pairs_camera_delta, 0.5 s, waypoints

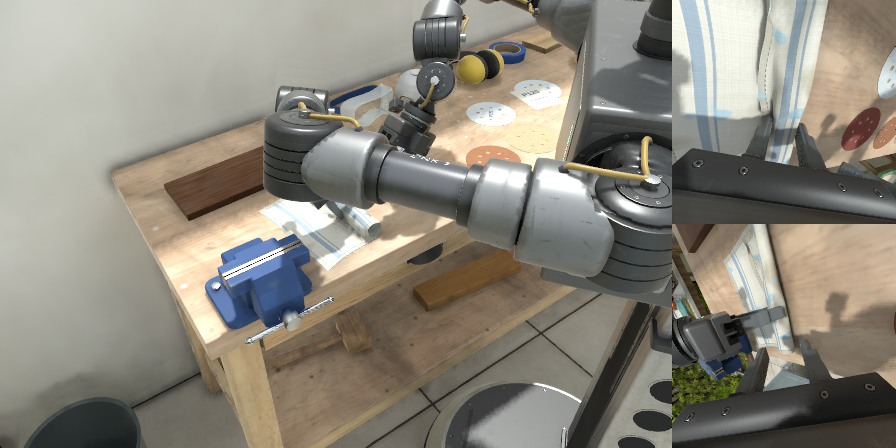R 96 -92 1079, -46 84 28, 69 14 71, 44. L 21 -36 1120, 37 53 76, 74 -67 11, 32. Base. Camera 732, -5 -76 -65

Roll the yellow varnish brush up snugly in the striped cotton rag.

R: position x=-34 y=+57 z=+17 rotation rx=-0.3 ry=-0.6 rz=+0.6 grip=-33 | L: position x=+7 y=-12 z=-3 rotation rx=+17.5 ry=+15.8 rz=-19.4 grip=-2 | base forward=+0 left=+0 turn_left=+0.1
